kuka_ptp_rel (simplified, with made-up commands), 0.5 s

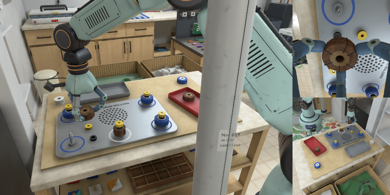R joints -60 34 79 -9 62 73, 281 496 129, 0 0 -100, 99 -16 -1, 50, tips 0 -36 139, 28 16 134, -27 15 133. Torso joints 225. Base. Camera -303 316 524, 86 -3 -50, -4 -100 0

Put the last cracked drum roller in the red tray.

PTP_REL {A1 10.79, A2 -9.52, A3 11.95, A4 0.92, A5 -3.68, A6 2.83}
GRIP(35.4)
